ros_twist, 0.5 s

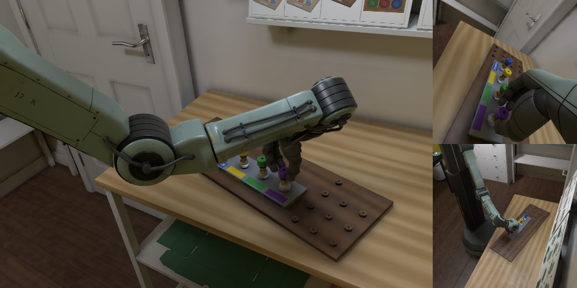R 634 -109 891, 0 0 -100, 13 99 0, 29, tips 19 32 148, 31 80 150, 8 80 149, -14 49 80. Base. Camera 142 -632 1473, 43 70 -57, 80 -58 -12

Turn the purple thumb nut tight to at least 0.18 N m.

twist: {linear: {x: 0.000, y: 0.000, z: 0.000}, angular: {x: 0.00, y: 0.00, z: 0.00}}
gripper: {position: 0.005}
thumb: {thumb_x: 0.004, thumb_y: 0.037, thumb_z: -0.008}
index: {index_x: -0.002, index_y: -0.024, index_z: -0.003}
middle: {middle_x: -0.002, middle_y: -0.020, middle_z: -0.003}
ring: {ring_x: 0.000, ring_y: 0.000, ring_z: -0.006}
cmd_vel: {linear: {x: 0.000, y: 0.000}, angular: {z: 0.000}}
